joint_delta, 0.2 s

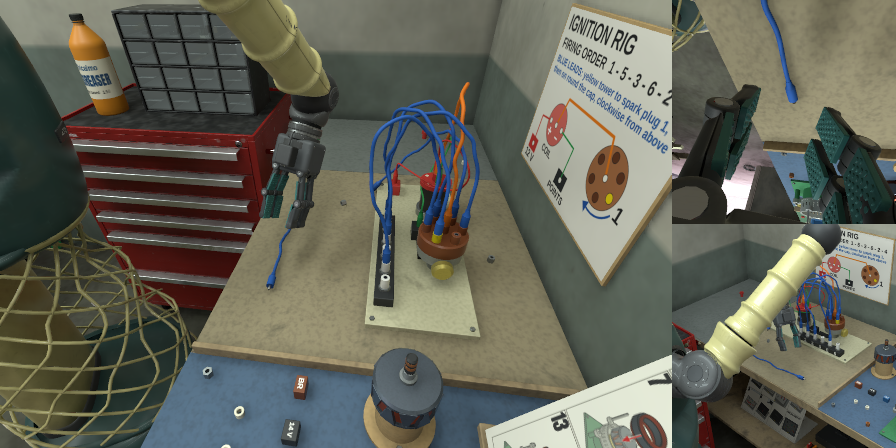R joints 135 31 23 112 -54 -77 4, 597 -319 124, -41 -31 -86, 62 -79 -1, 50. Torso joints 657. Base. Camera 507 -868 520, 27 74 -61, 94 -35 -1

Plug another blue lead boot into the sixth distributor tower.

R495477497517467474460500 B500500500
